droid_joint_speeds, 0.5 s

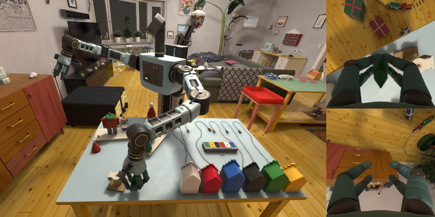R joints 112 69 -93 98 81 -86 -32, 554 -387 303, 45 -12 -88, 47 87 12, 40, tips 18 -28 131, 19 28 131, -19 27 131, -19 -27 131. L joints 80 54 -89 70 -101 71 -54, 595 393 61, 20 6 -98, 30 -96 0, 0, tips 18 9 126, 19 -5 124, -19 -20 130, -19 20 130. Torso joints 633. Base. Camera 790 694 607, -66 -57 -49, -67 74 5

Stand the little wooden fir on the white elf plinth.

[0.00, 0.00, 0.00, 0.00, 0.00, 0.00, 0.00, 0.65, 0.000, 0.000, 0.000, 0.000, 0.000, 0.000, 0.000, 0.000, 0.000, 0.000, 0.000, 0.000, 0.01, 0.01, 0.01, 0.01, 0.00, 0.02, 0.00, 0.99, 0.000, 0.031, 0.017, 0.000, -0.041, 0.028, 0.000, -0.037, 0.027, 0.000, 0.036, 0.027, 0.000, 0.000, 0.000, 0.000]
